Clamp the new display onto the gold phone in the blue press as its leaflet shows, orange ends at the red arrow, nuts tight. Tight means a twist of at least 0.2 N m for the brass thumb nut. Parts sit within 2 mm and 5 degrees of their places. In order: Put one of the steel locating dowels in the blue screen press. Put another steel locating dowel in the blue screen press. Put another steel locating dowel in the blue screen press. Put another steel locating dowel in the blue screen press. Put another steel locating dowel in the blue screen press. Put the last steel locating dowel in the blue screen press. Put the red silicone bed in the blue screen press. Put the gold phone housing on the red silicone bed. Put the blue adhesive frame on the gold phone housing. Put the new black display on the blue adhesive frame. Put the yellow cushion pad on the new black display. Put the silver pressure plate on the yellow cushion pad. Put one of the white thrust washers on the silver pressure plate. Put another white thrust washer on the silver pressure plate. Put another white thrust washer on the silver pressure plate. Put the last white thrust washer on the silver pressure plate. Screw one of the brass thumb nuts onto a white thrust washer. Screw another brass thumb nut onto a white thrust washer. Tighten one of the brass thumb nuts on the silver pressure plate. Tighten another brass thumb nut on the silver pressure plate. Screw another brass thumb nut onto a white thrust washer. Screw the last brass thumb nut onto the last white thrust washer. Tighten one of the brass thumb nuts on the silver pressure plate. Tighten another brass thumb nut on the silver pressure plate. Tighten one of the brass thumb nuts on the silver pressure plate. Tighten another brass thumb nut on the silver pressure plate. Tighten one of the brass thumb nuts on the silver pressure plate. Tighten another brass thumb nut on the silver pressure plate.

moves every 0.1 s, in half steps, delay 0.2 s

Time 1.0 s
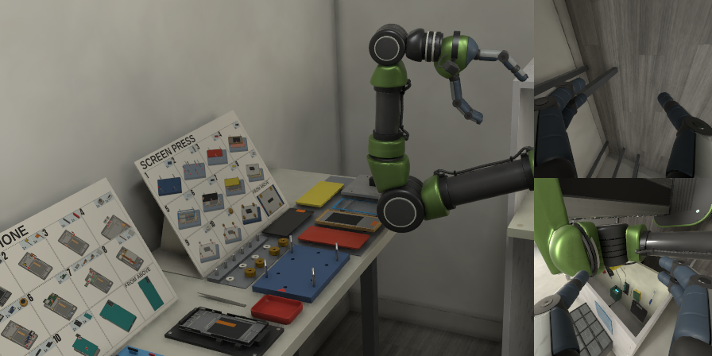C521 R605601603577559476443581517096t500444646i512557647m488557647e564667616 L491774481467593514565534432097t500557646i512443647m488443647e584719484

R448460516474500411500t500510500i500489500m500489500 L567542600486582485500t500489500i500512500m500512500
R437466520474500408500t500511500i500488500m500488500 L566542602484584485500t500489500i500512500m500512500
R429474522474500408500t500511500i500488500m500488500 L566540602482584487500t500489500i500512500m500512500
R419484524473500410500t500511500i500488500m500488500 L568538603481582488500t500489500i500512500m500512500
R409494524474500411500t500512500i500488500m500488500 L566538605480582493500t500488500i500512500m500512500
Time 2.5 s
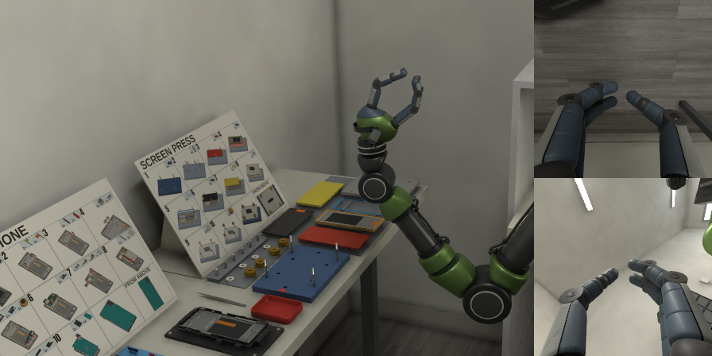C521 R564595615554417484579556476015t500484646i512516647m488516647e605714603 L526794530500600500442500418006t500511643i512487644m488487644e604723494

Lt500506502
hold
R504498498
R506496499
hold
R504498498
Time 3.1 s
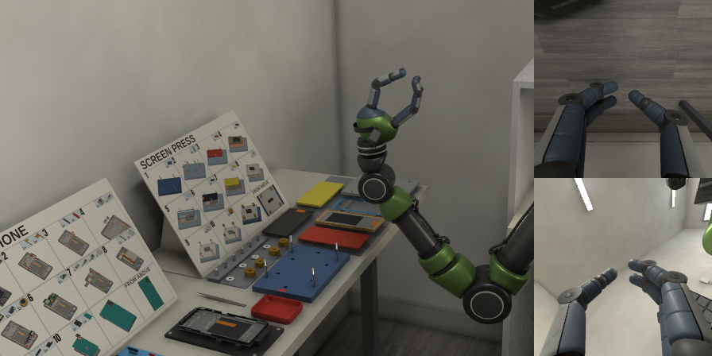C521 R564595615554417484579556476015t500483645i512516647m488516647e605714603 L525794530500600501442501418015t500517645i512484646m488484646e604723494

hold
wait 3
R503494500 L501494498
R503488500e500490500 L501488498e499490502
R503480500e500480500 L501480498e499480502
R501472498e503472500 L502474501e499470502
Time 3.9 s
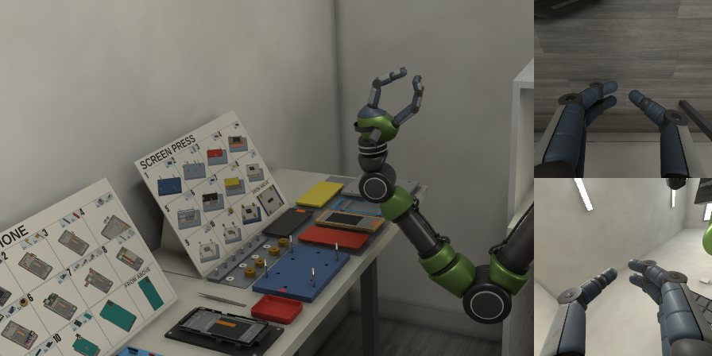C521 R565594615554417484579556476015t500483645i512516647m488516647e605714603 L525793530500600501442501418015t500517645i512484646m488484646e604723494

R501466498e500466500 L502466501e499464502
R501458498e500458500 L500458500e499458502
R502450497e499452502 L501450498e499452502
R504442498e496446502 L501442498e500448500
R504434498e493444502 L501436498e500448500
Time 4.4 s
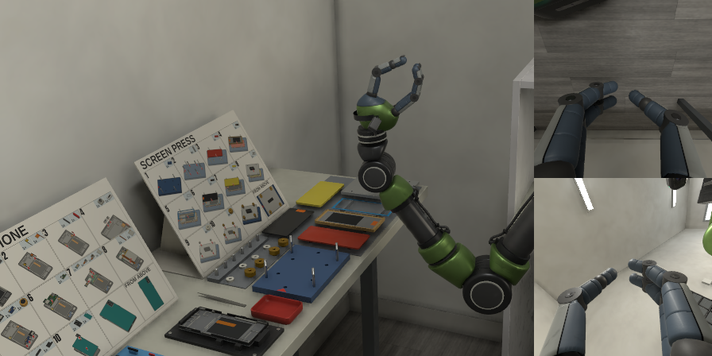C521 R565586615554417484579556476015t500483645i512516647m488516647e605706603 L525785530500600501442501418015t500517645i512484646m488484646e604715494

R503436500e493444502 L500436500e500448500
R501442498e497446500 L500442500e499448502
R501446498e500448500 L501446498e499448502
R501446498e500448500 L503446500e499448502
R503446500e500448500 L503446500e499448502
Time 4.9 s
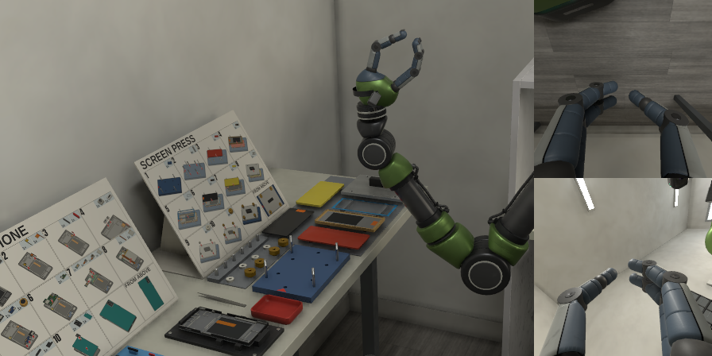C521 R565575615554417484579556476015t500483645i512516647m488516647e604696603 L525774530500600501442501418015t500517645i512484646m488484646e604706494

R503450500e503448500 L502450501e499448502
R503448500e502448501 L500448500e499448502
R501446498e500448500 L500446500e499448502
R502446497e500448500 L501446498e499448502
R502448497e503448500 L501448498e499448502
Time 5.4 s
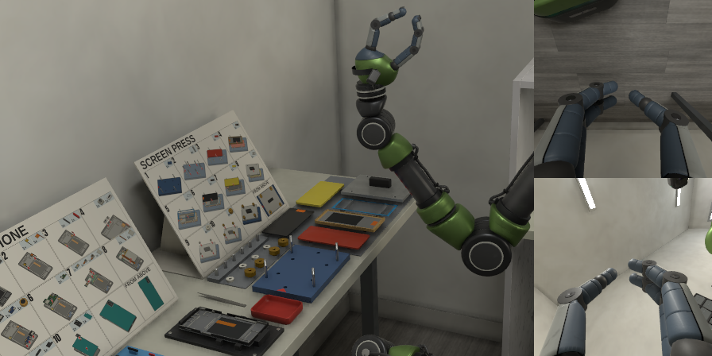C521 R565562616554417484579556476015t500483645i512516647m488516647e604683603 L526761530500600501442501418015t500517645i512484646m488484646e604693494

R504446498e500448500 L501448498e499446502
R503446500e500448500 L501448498e499446502
R503444500e499446502 L500444500e499446502
R501446498e500446500 L500444500e499446502
R501448498e500448500 L500446500e499446502
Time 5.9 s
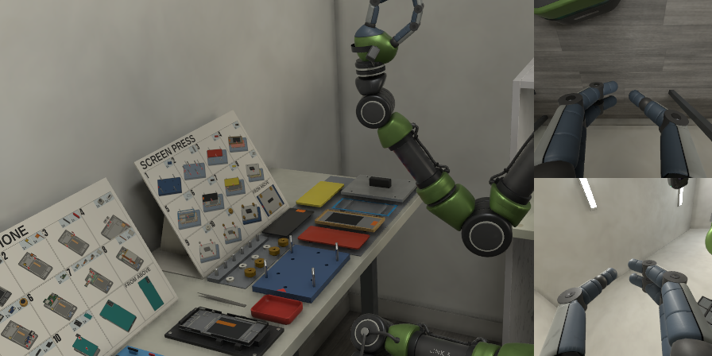C521 R565552615554417484579556476015t500483645i512516647m488516647e604674603 L526751530500600501442501418015t500517645i512484646m488484646e604684494

R501448498e502448501 L501448498e499448502
R503446500e500448500 L503446500e499448502
R504446498e500448500 L503446500e499448502
R504446498e500448500 L503446500e499448502
R504448498e500448500 L501450498e499448502
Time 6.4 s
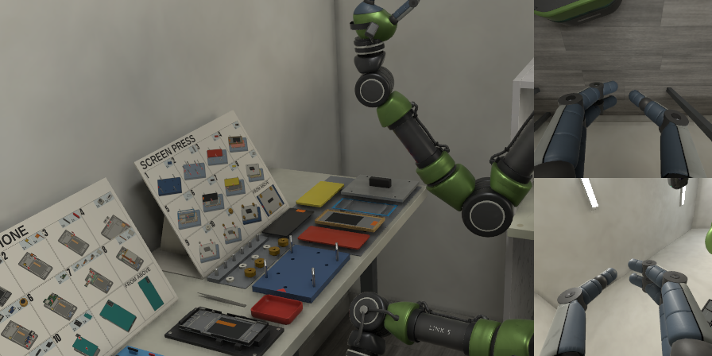C521 R565541615554417484579556476015t500483645i512516647m488516647e604662603 L525740530500600501442501418015t500517645i512484646m488484646e604672494

R501446498e499448502 L501446498e499448502
R501448498e500448500 L501448498e499448502
R501446498e499448502 L500444500e499448502
R504448498e500448500 L501448498e498448503
R504446498e500448500 L500448500e498448503
